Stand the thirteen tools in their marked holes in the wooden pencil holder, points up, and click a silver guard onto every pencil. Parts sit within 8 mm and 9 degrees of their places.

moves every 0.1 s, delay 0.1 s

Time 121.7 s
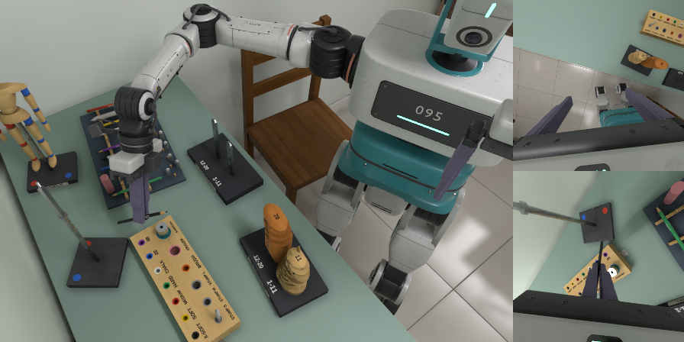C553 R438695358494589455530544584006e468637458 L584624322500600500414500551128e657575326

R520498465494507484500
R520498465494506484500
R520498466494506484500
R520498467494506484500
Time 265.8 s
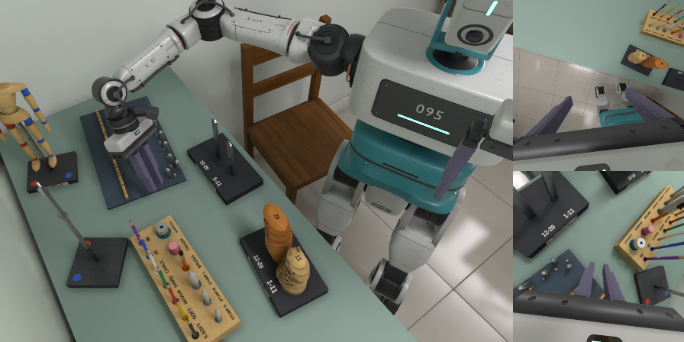C553 R436712396523593471466479408021e472637467 L584624322500600500414500551128e657574326

R505497522511490511500
R506496522511490511500
R506496521511490510500
R506498520510490510500
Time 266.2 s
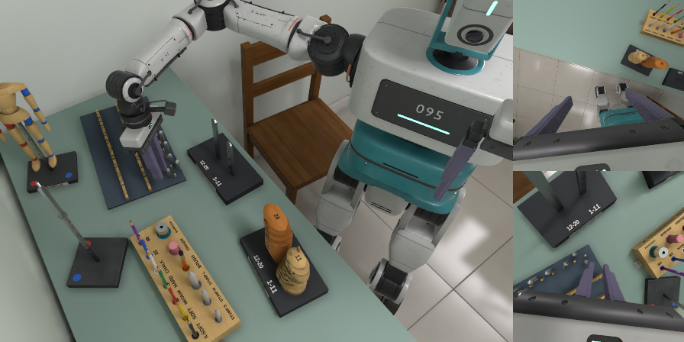C553 R438710405510599489484491402021e475633472 L584624322500600500414500551128e657574326

R505501516508493508500
R504504510505495505500
R502503504
hold
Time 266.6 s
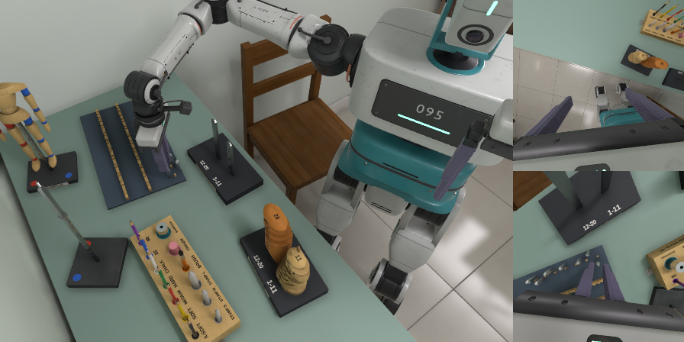C553 R440711411499600500494500400021e477630475 L584624322500600500414500551128e657574326

R500500500
hold
R500501500
R501506500501500500500
R501512501
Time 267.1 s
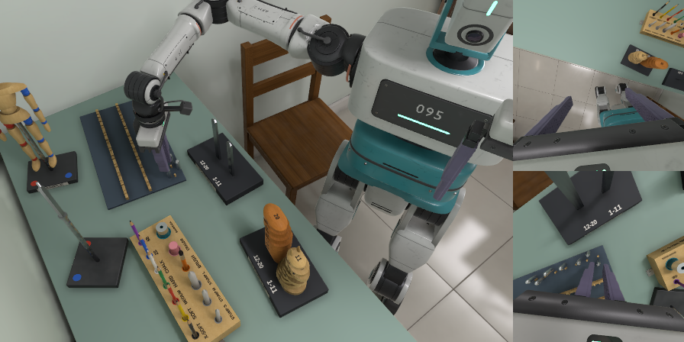C553 R440711411500600500494500400021e477630475 L584624322500600500414500551128e657574326

R501516500
R501517500
R501517500
R500514500
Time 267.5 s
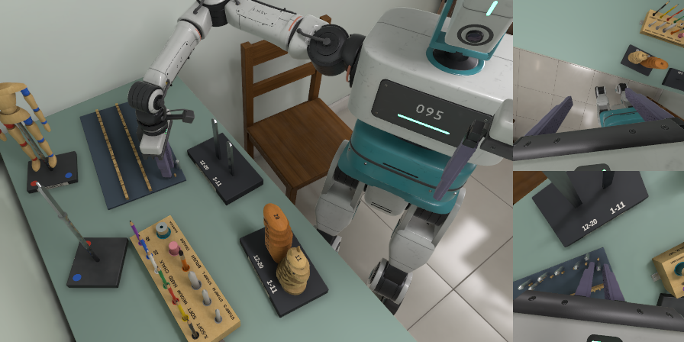C553 R440718411500600501494501400021e476631474 L584624322500600500414500551128e657574326

R500509500
R500506501
hold
hold
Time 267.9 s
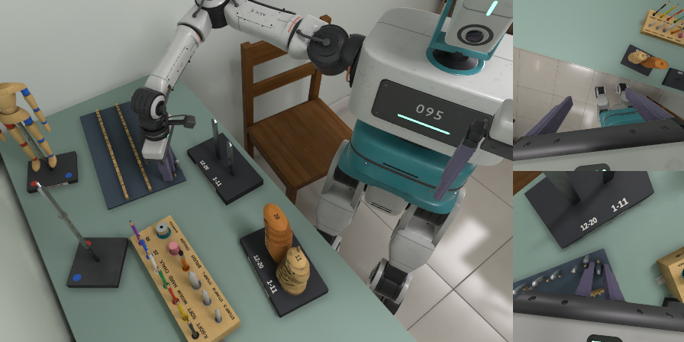C553 R440722412500600501494501400021e476632474 L584624322500600500414500551128e657574326

hold
R500500499500500500479
hold
hold
hold
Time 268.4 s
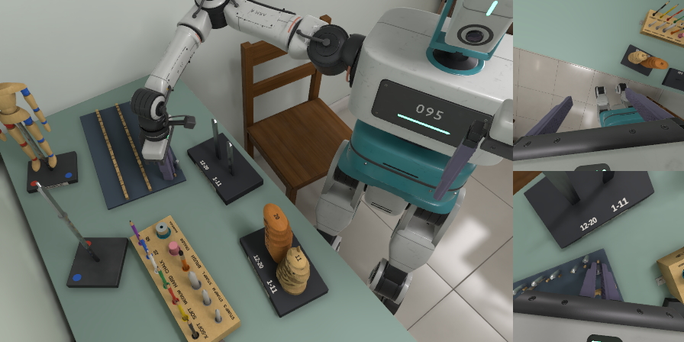C553 R440722411500600501494501400011e476632473 L584624322500600500414500551128e657574326

hold
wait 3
R500491500
R501482496499501499500
R505476483499501498500
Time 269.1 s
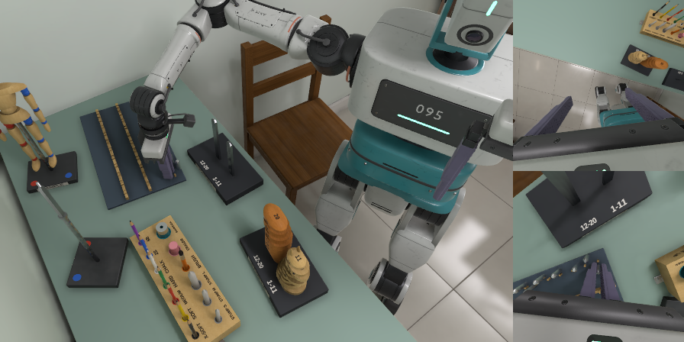C553 R440719411500600501494501400010e476632474 L584624322500600500414500551128e657574326

R509475469498501497500
R512478459498502497500
R513481455498502497500
R513482453498501497500e485517467
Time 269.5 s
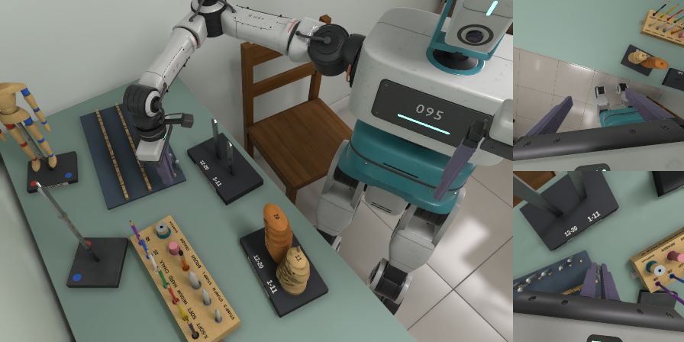C553 R445709397504600498491498400010e473635469 L584624322500600500414500551128e657574326

R512481453499500497500e486513462
R511481452499500498500
R510482453499500498500
R509481453
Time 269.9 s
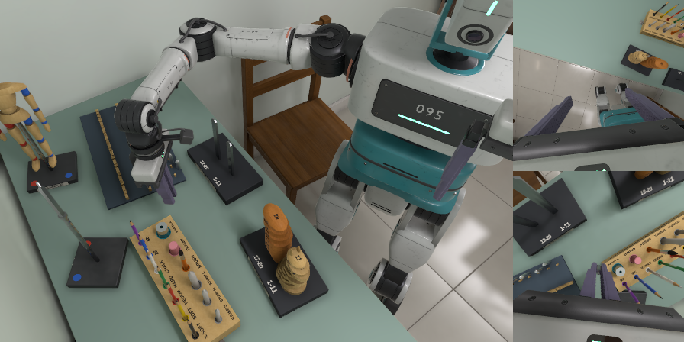C553 R450701376508600496491497400010e467642453 L584624322500600500414500551128e657574326

R507480453500499500500
R505480453
R503481453501499502500
R501481453501499503500
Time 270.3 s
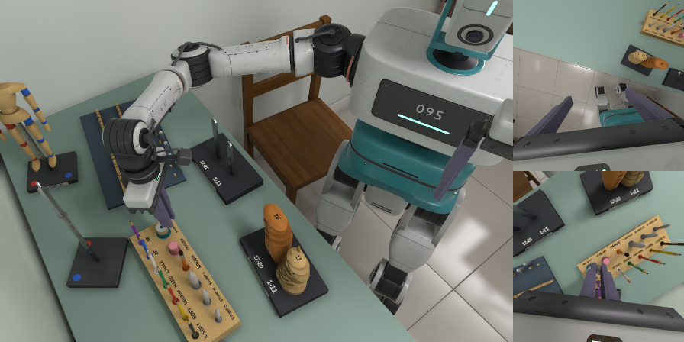C553 R452692356509600497492497400010e465644431 L584624322500600500414500551128e657574326

R499481454501499504500
R497483456501499505500
R495487461501500505500
R495495473501500504500
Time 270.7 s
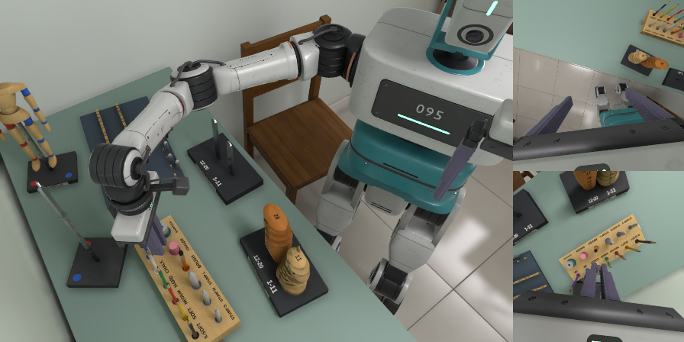C553 R452685336504600500493500400010e468640408 L584624322500600500414500551128e657574326

R497501485500500503500
R498503494
hold
hold
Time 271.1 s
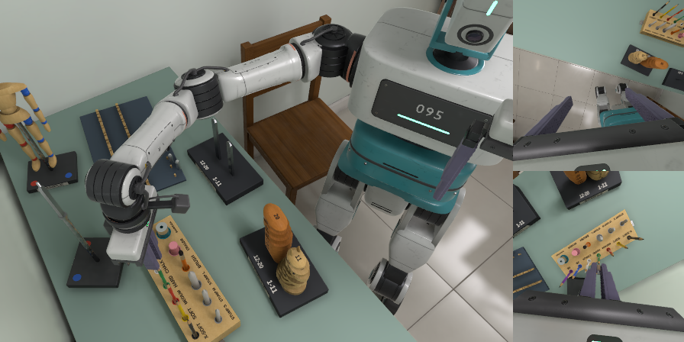C553 R451684330500600500493500400010e472637399 L584624322500600500414500551128e657574326

hold
R501503500
R502506500
R502508500
R501509500
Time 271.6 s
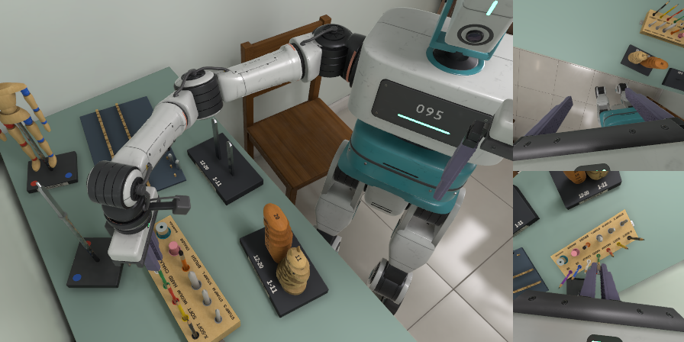C553 R451686330500600500493500400010e472638400 L584624322500600500414500551128e657574326

R500512500
R500514500
R500513500
R500511500
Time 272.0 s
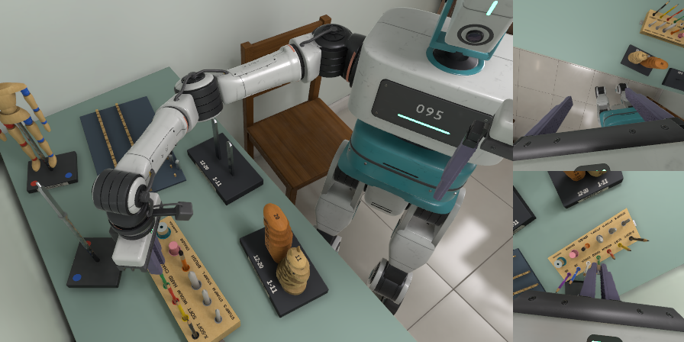C553 R451691330500600500493500400010e472640401 L584624322500600500414500551128e657574326

R500512500
R500513500
R499515501
R499518501
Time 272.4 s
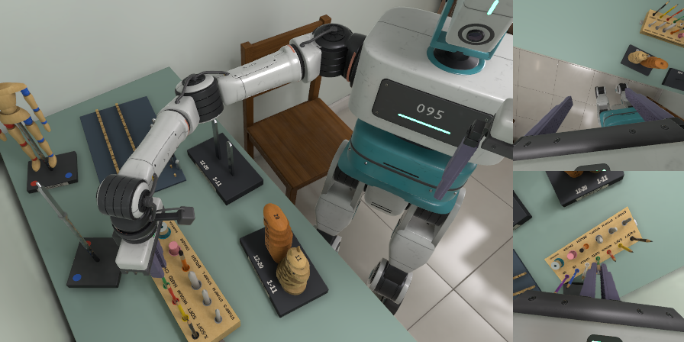C553 R452694330500600499493499400010e471642401 L584624322500600500414500551128e657574326

R499518501
R499515501
R499508501
R499500501
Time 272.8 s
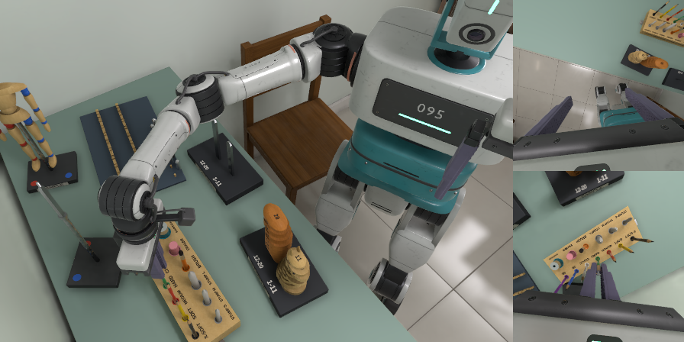C553 R452695330500600499493499400010e472642401 L584624322500600500414500551128e657574326

R500495501
R500490500
R500491500
hold
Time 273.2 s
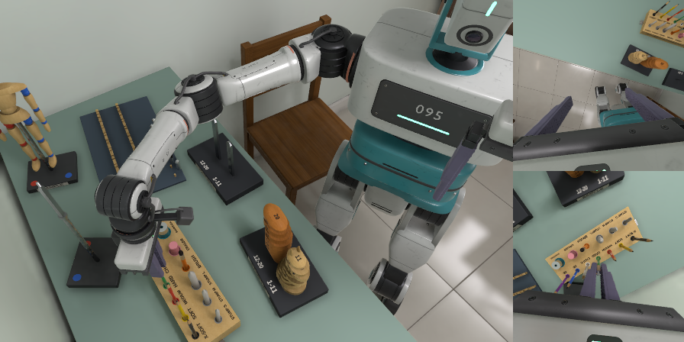C553 R451693330500600500493500400010e472641401 L584624322500600500414500551128e657574326

R500500500
hold
R500500500
R500505500
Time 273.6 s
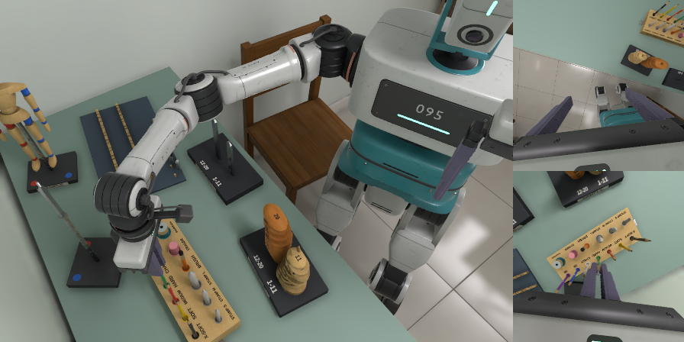C553 R451692330500600500493500400010e472641401 L584624322500600500414500551128e657574326

R500509500500500500511
R500507500
hold
hold
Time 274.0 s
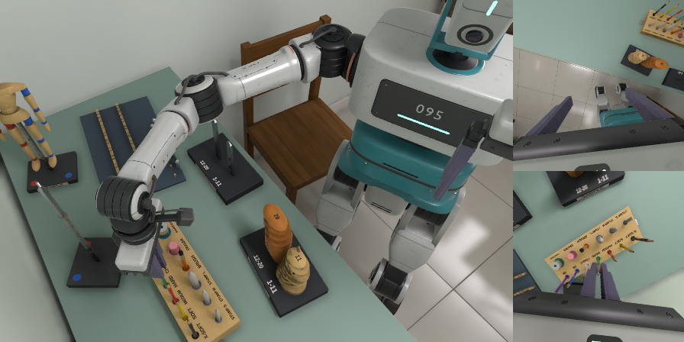C553 R451695330500600500493500400012e472642401 L584624322500600500414500551128e657574326

hold
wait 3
R500492500
R500482501
R500471505500501500500
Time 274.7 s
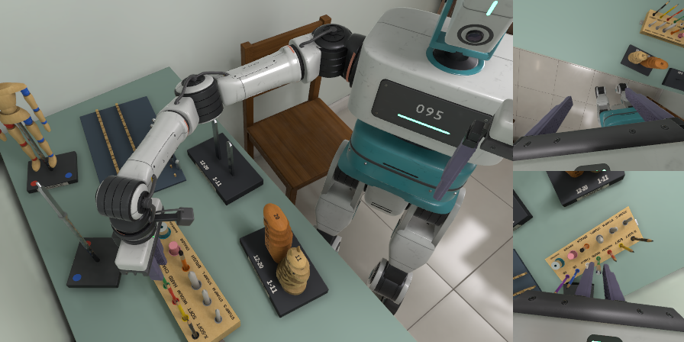C553 R451693330500600500493500400021e472641401 L584624322500600500414500551128e657574326

R498466512500504500500e495482509
R496475527500509500500e488485526
R494489542500513500500e485490543 Le500499499
R494500550500515500500e485497550
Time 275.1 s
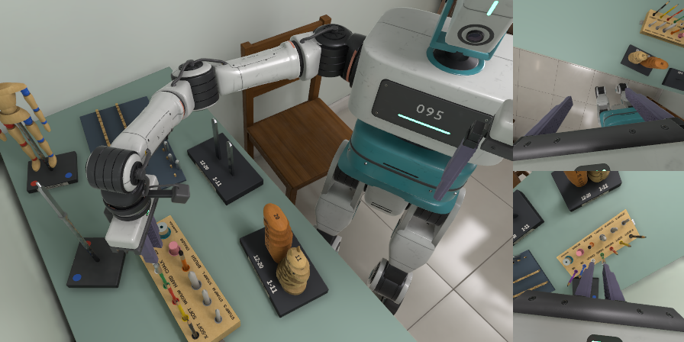C553 R451681336500600500486500401021e469635406 L584624322500600500414500551128e657574326

R494505550500516499500
R494508549501516499500
R494510549501516499500
R494511549500515500500
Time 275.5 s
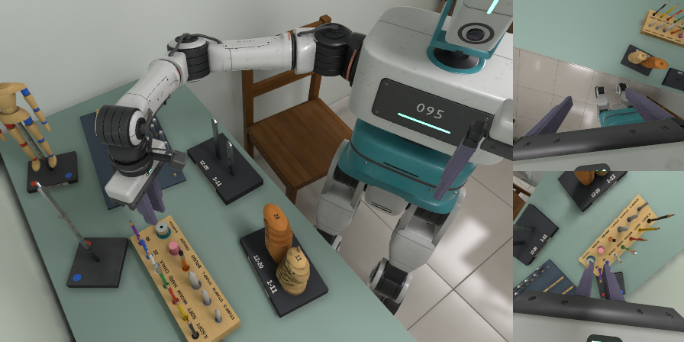C553 R448682358500600500464499407021e464635428 L584624322500600500414500551128e657574325

R494512549500515500500
R494513549501515499500
R494515548501515499500
R494516547500515500500
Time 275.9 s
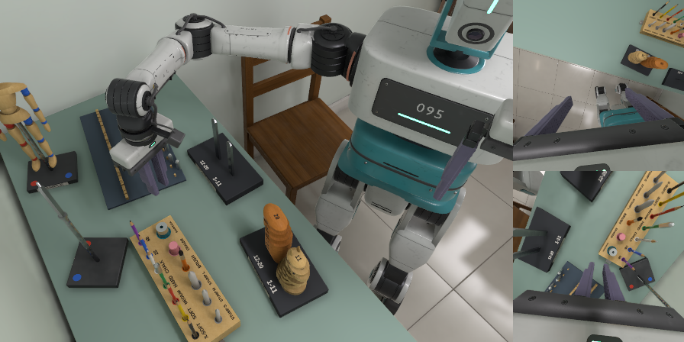C553 R445687379500600500443500418021e466636450 L584624322500600500414500551128e657574325

R494517547500515500500
R494518546500515500500
R494520545500514500500
R495522545501514499500
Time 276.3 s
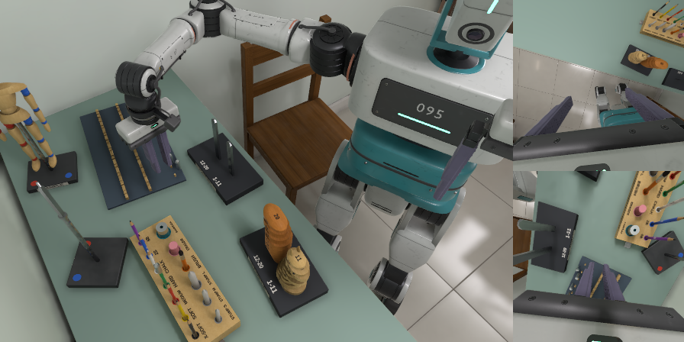C553 R443695400499600500426499433021e473634469 L584624322500600500414500551128e657574325

R495523544501514499500e519494529
R495524539500512500500
R496523532500510500500
R497519521500507500500
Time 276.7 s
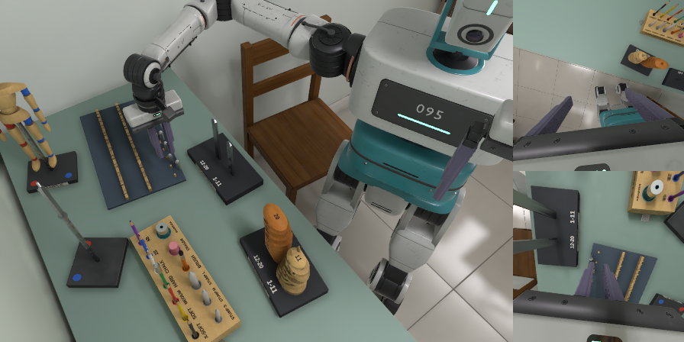C553 R440705418500600500414500449021e481631481 L584624322500600500414500551128e657574326

R498514511
R499507504
R500502501
hold
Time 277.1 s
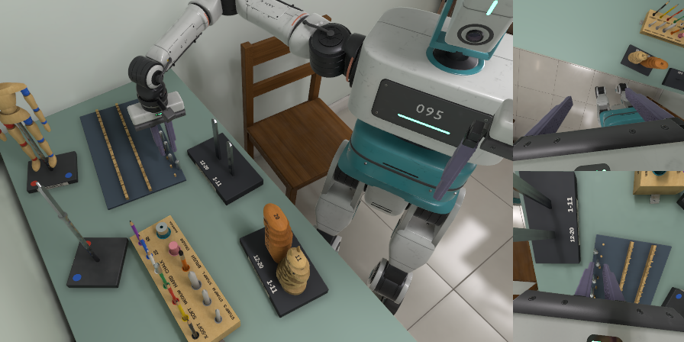C553 R439711425500600500411500455021e483630484 L584624322500600500414500551128e657574326

hold
R500505500501501500500
R501511500
R501516500
R501517500
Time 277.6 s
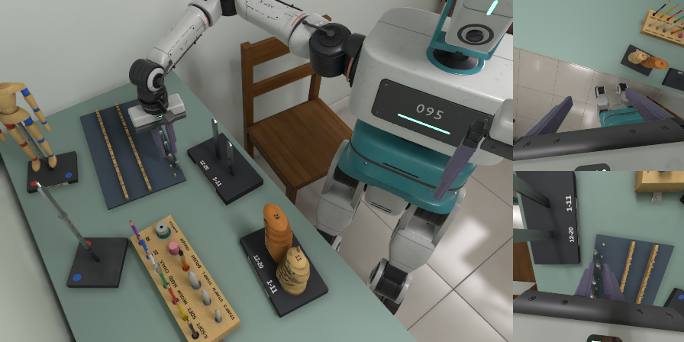C553 R440714425500600501410500456021e483630483 L584624322500600500414500551128e657574326

R501515500
R500513500
R500510500
R499506500
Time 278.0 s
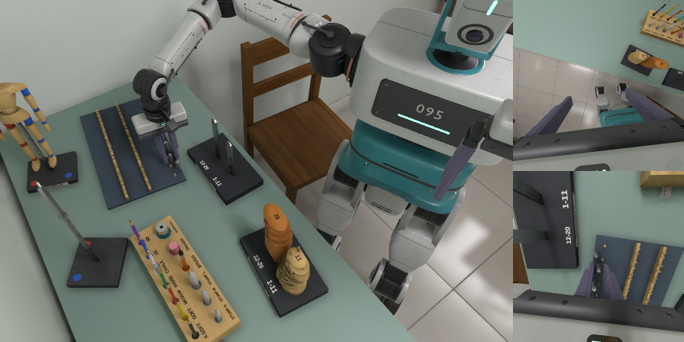C553 R440720425500600501410500456021e482630482 L584624322500600500414500551128e657574326

hold
hold
R500500500500500500479
hold
hold
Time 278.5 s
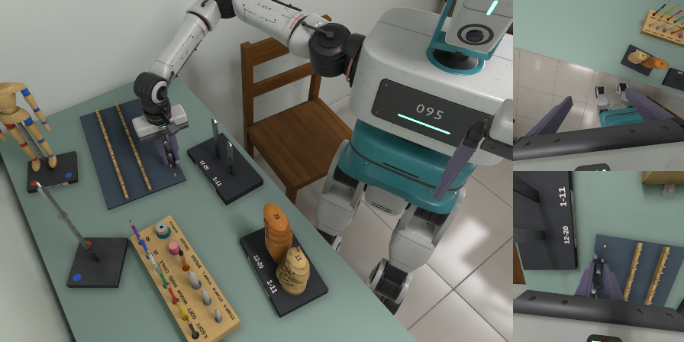C553 R440722425500600501410500456021e482630482 L584624322500600500414500551128e657574326

hold
hold
hold
R501491500
R500480498
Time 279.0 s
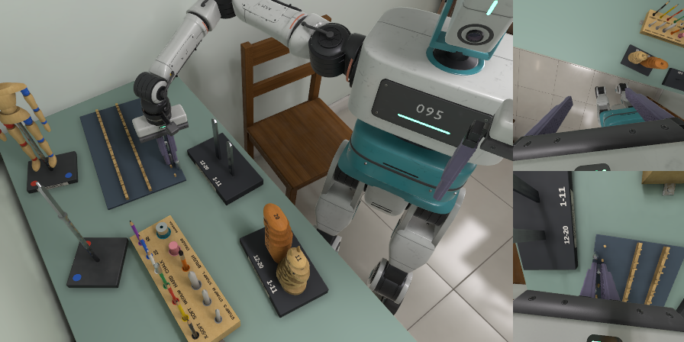C553 R440722425500600501410500456010e482630482 L584624322500600500414500551128e657574326

R499470492
R498465483
R497469469
R495476458
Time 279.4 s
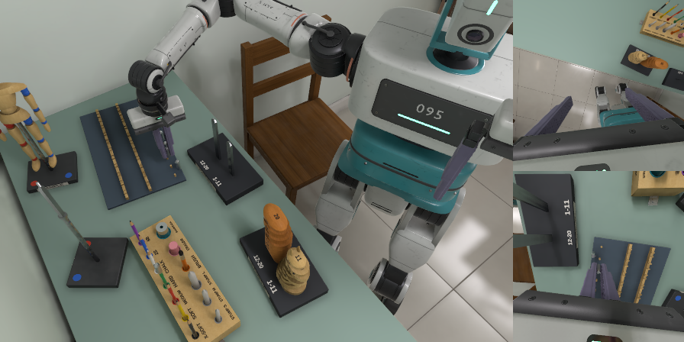C553 R439710421500600501410500456010e481630482 L584624322500600500414500551128e657574326

R494480452
R494480451
R494480452
R495480452
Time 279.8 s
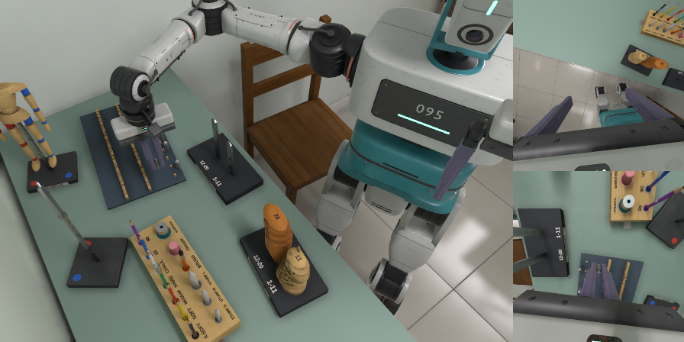C553 R437700401500600501410501456010e472635467 L584624322500600500414500551128e657574326

R495480452e485504455
R494480452e489500454
R494480452e492498452
R495481452
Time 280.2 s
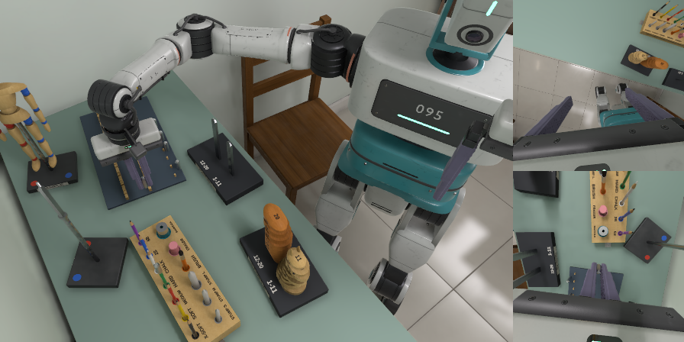C553 R435691380500600501410501456010e465638447 L584624322500600500414500551128e657574326

R495483454
R495487459
R496495472
R498502485499500501500
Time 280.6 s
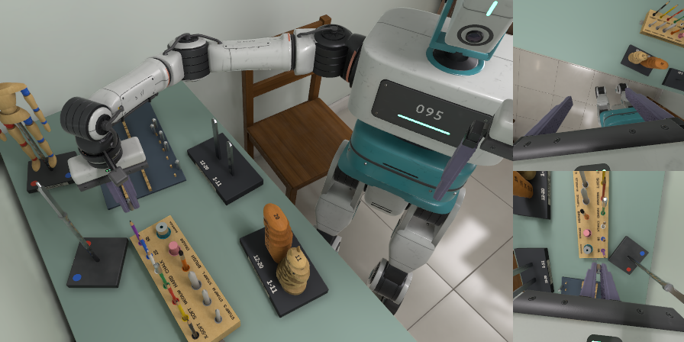C553 R433684360501600501410501456010e465636425 L584624322500600500414500551128e657574326

R499503494
hold
hold
hold
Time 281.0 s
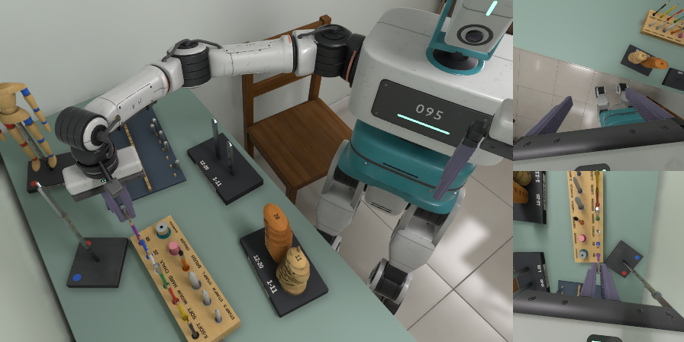C553 R432684356500600500410500456010e465635421 L584624322500600500414500551128e657574326

R500503500
R500506500
R500508500501500500500
R500509500
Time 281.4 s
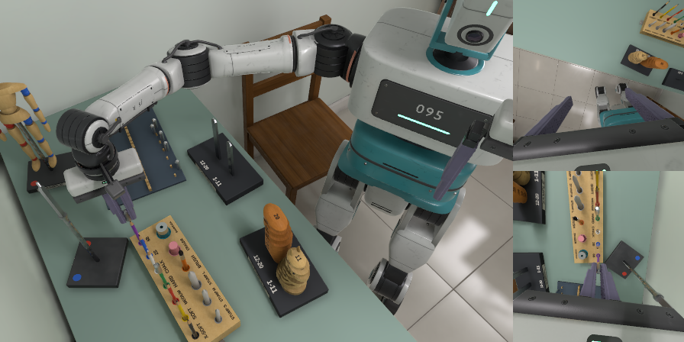C553 R432686356500600500410500456010e465636421 L584624322500600500414500551128e657574326

R501511500
R500513500
R500513500
R500511500
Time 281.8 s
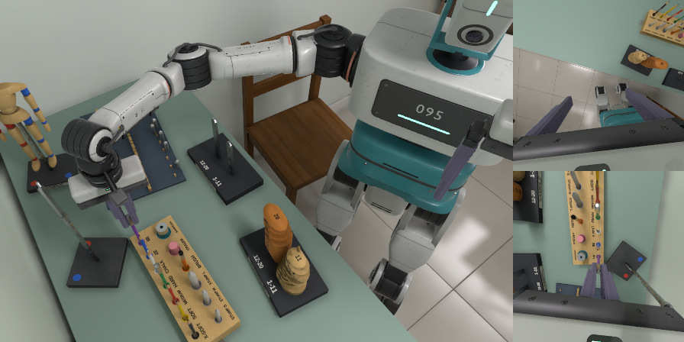C553 R432691356500600501410500456010e465638421 L584624322500600500414500551128e657574326

R500511500
R500512500
R500514501
R499517501
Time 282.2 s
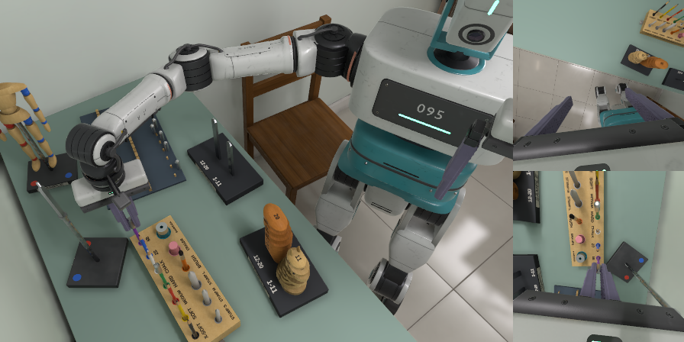C553 R432694356499600500410499456010e465639422 L584624322500600500414500551128e657574326

R499518501
R499516501
R499509501
R499502502
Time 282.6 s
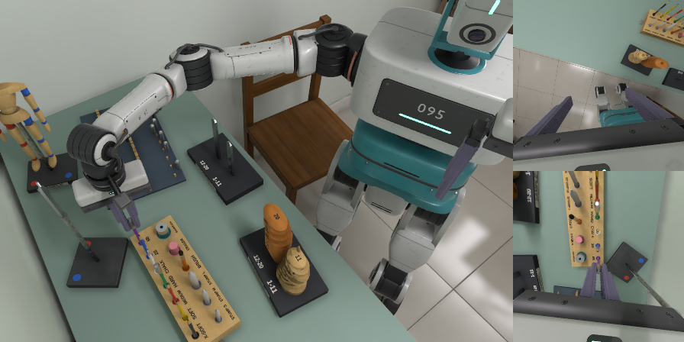C553 R432694356499600500410499456010e465639422 L584624322500600500414500551128e657574326

R499497501
R500492501
R501492500
R500496500
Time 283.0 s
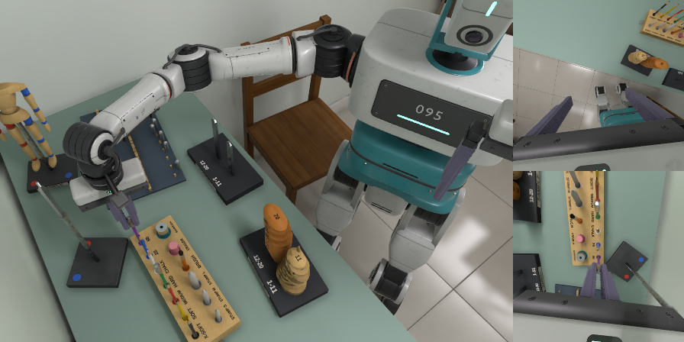C553 R432692356500600501410500456010e465639422 L584624322500600500414500551128e657574326

hold
hold
hold
R500505500
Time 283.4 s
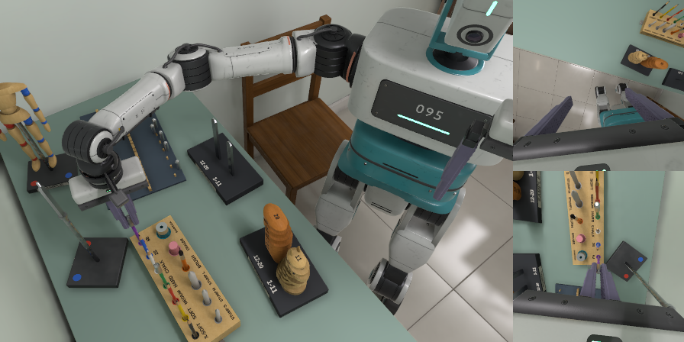C553 R432691356500600501410500456010e465638422 L584624322500600500414500551128e657574326

R500509500500500500511
R500507500
R500502500
hold
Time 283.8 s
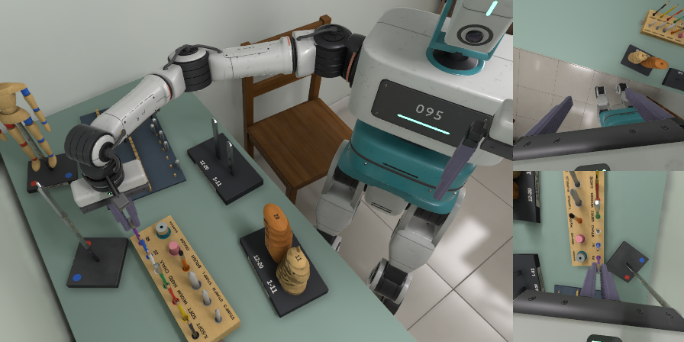C553 R432694356500600501410500456010e465639422 L584624322500600500414500551128e657574326

hold
hold
hold
hold
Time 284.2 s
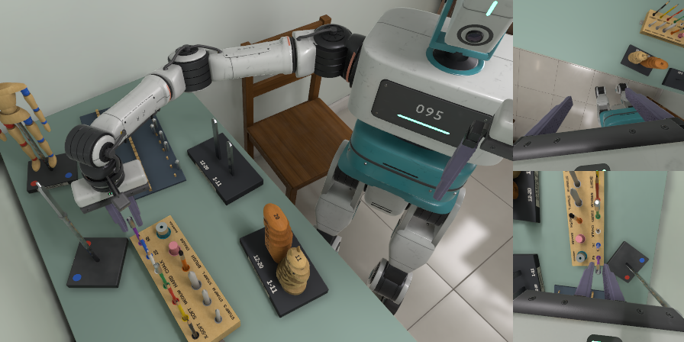C553 R432694356500600501410500456021e465639422 L584624322500600500414500551128e657574326

R500499500
R500491500
R499483504499500499500
R496484519498499495500
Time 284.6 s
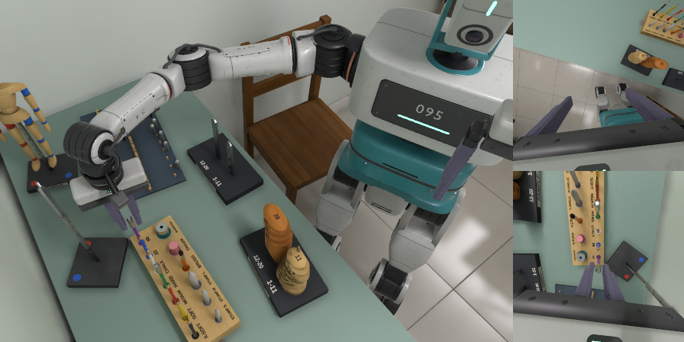C553 R432691357500600501410500456021e465639422 L584624322500600500414500551128e657574326

R492491537498498492500
R490500546497499491500
R490506549496501491500
R490509550496502493500
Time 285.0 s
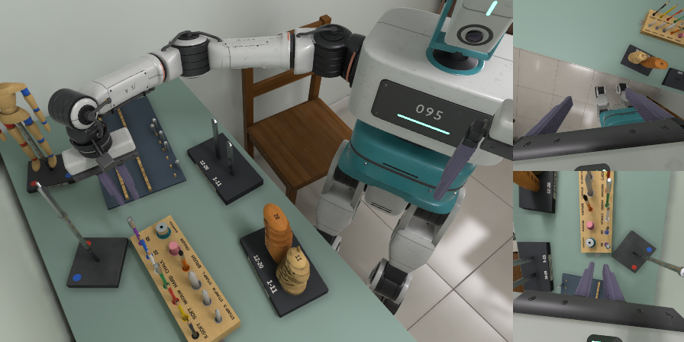C553 R429689373511599497411508455021e464638432 L584624322500600500414500551128e657574326

R490509551497503495500
R491510551498503498500
R491511551499503500500
R491511551500503501500
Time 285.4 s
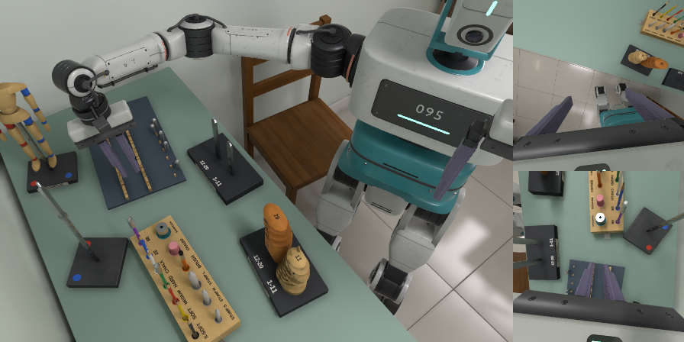C553 R424693395516598491410511458021e466638450 L584624322500600500414500551128e657574326

R492511551501503502500
R493511552502502504500
R495511553502501505500
R497510553502500505500
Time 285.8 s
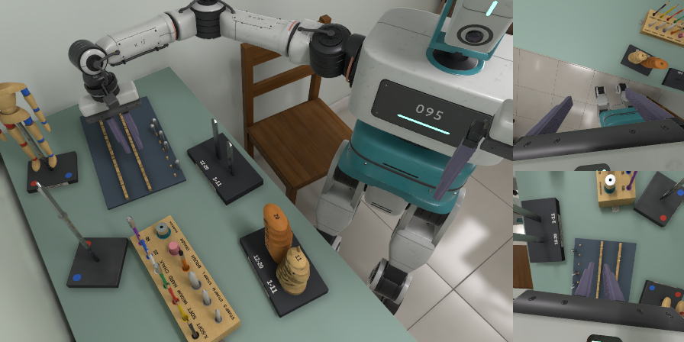C553 R421698418512599492408508461021e472636467 L584624322500600500414500551128e657574326

R499510553503498505500
R502510553504497505500e522489530
R504511552504497505500e524491529
R505516544503497504500
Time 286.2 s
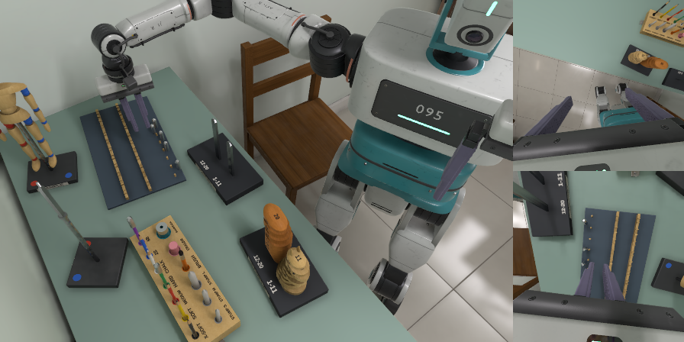C553 R421702441504600497409502459021e481630481 L584624322500600500414500551128e657574326

R505520534502497503500
R503520518
R501516506
R500509500
